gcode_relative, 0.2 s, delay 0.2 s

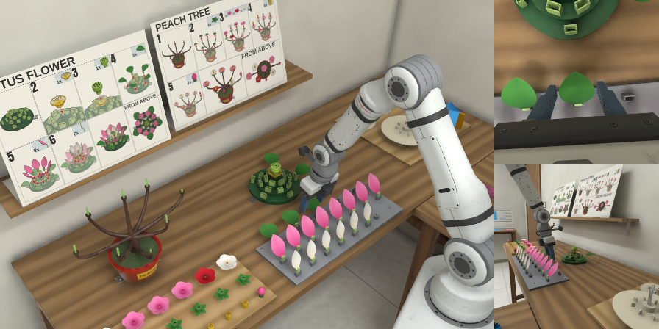R 530 -173 36, 18 -7 -98, -33 -94 0, 60. Camera 59 990 1188, 40 -67 -63, -86 -52 1

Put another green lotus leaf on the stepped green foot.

G91 G1 X0.0 Y0.0 Z0.0 A0.0 B0.0 C0.0 S54.1
